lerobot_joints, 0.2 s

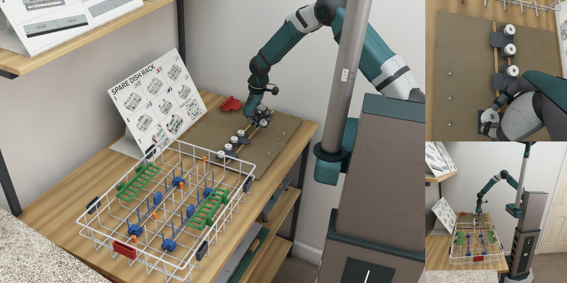R joints -63 46 96 33 -61, 306 439 95, 37 -45 -82, -44 69 -57, 9, tips 16 30 124, 18 63 126, 6 45 62. Torso joints 751. Base. Camera -1062 164 998, 77 27 -58, 33 -94 0
{"j1.pos": -63.3, "j2.pos": 46.4, "j3.pos": 96.4, "j4.pos": 33.2, "j5.pos": -61.5, "grip.pos": 10, "thumb_x.pos": 16.0, "thumb_y.pos": 29.8, "thumb_z.pos": 123.8, "index_x.pos": 17.8, "index_y.pos": 63.2, "index_z.pos": 125.6, "middle_x.pos": 6.4, "middle_y.pos": 44.9, "middle_z.pos": 62.3, "t1.pos": 751.5, "forward.pos": 0.0, "left.pos": 0.0, "turn_left.pos": 0.0}

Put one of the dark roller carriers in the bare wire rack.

{"j1.pos": -64.2, "j2.pos": 47.2, "j3.pos": 95.2, "j4.pos": 39.8, "j5.pos": -75.1, "grip.pos": 0, "thumb_x.pos": 21.0, "thumb_y.pos": 56.8, "thumb_z.pos": 113.8, "index_x.pos": 20.1, "index_y.pos": 34.9, "index_z.pos": 113.3, "middle_x.pos": 6.4, "middle_y.pos": 44.9, "middle_z.pos": 62.2, "t1.pos": 751.5, "forward.pos": 0.1, "left.pos": 0.0, "turn_left.pos": 0.0}
